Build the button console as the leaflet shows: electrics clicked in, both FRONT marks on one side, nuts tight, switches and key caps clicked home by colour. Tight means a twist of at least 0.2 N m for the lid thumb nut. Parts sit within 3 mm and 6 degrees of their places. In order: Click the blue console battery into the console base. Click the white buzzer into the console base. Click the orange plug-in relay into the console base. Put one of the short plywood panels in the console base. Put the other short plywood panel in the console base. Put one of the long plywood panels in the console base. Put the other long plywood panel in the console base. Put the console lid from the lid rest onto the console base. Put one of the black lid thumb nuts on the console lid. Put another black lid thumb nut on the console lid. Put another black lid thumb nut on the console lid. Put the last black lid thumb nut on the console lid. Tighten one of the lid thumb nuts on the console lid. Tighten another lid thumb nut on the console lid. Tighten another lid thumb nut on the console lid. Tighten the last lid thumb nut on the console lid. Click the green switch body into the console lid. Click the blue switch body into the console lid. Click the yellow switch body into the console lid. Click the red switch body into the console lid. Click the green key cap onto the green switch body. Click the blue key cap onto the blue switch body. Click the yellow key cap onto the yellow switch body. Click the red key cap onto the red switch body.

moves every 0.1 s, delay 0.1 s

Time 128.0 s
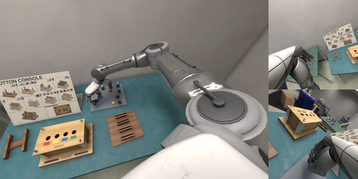C547 R427653362501600500414501448019t515530634i525565635m506565635r489546560e525565365 L346532208500600500561500421104t509510633i525388635m507387635r489387631e376548132 E462547

R456481455500516501500t501520494
R456482454500516501500t500520494
R456482454500516501500t500520494
R456482454500516501500t500520494
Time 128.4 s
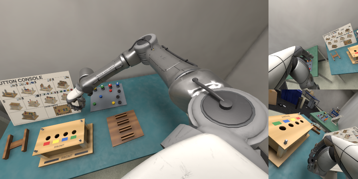C547 R411647346501600500406501467019t515530634i525565635m506565635r489546560e515559364 L346532208500600500561500421104t509510633i525388635m507387635r489387631e376548132 E462547

R455482456500516502500t500520494
R455484456500515502500t500520494
R456485456501514501500t500520494
R459486459501512501500t500520494
